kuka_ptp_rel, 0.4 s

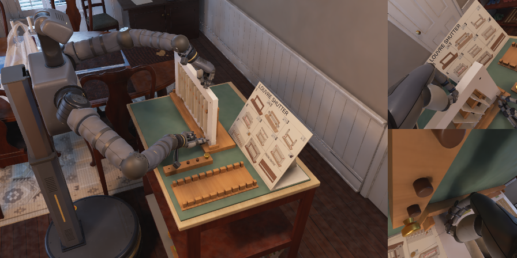R joints 58 63 -91 109 1 -20 -45, 587 -242 67, 99 -5 -13, -5 77 -64, 5, tips 15 38 123, 24 58 125, 6 58 124, -11 42 56, -22 42 50. L joints 103 -11 -86 50 75 -70 41, 629 -175 319, 1 -1 -100, -91 41 -2, 0, tips 11 -42 123, 18 -49 125, 6 -44 64, -10 -43 57, -22 -41 52. Torso joints 733. Base. Camera 47 -1435 1191, 30 72 -63, 92 -39 -1

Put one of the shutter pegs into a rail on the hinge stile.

R: PTP_REL {A1 -0.22, A2 -0.52, A3 0.11, A4 -0.90, A5 -0.20, A6 0.38, A7 0.10}
R: GRIP(0.0)
L: PTP_REL {A1 -0.03, A2 -0.07, A3 0.00, A4 -0.17, A5 0.02, A6 0.03, A7 -0.11}
